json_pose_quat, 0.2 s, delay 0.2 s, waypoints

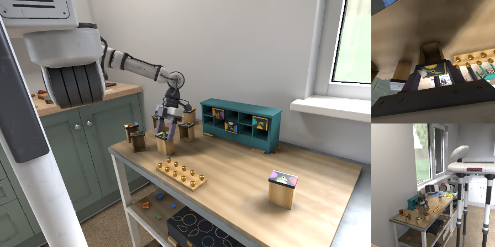R 539 125 87, -41 -1 -91, 3 -100 -1, 59. Base. Camera 99 -490 427, 63 69 -36, 71 -70 -8
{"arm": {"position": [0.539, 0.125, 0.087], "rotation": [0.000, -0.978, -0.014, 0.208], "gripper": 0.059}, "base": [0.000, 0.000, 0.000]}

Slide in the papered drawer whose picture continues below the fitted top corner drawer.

{"arm": {"position": [0.575, 0.048, 0.107], "rotation": [-0.001, -0.999, -0.014, 0.044], "gripper": 0.044}}
